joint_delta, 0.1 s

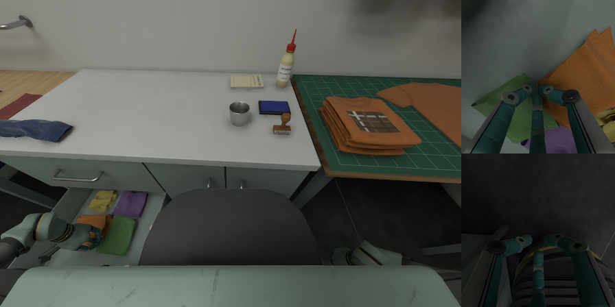R joints -18 73 -49 114 -164 53 72, 132 -418 -21, 0 0 -100, -87 50 0, 24, tips 0 -20 147, 18 10 146, -17 10 147. L joints -35 66 2 92 -132 68 65, 209 567 25, -1 -2 -100, 13 99 -2, 0, tips 0 9 147, 5 -4 148, -6 -5 148. Torso joints 134. Base. Head 0 52. Camera 97 0 762, 62 0 -79, 0 -100 0

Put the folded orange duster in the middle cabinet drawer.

R500500500500500500500499t500500500i501501500m500500500 L496500502506498500504500t500491494i488508490m512508490 B500500500
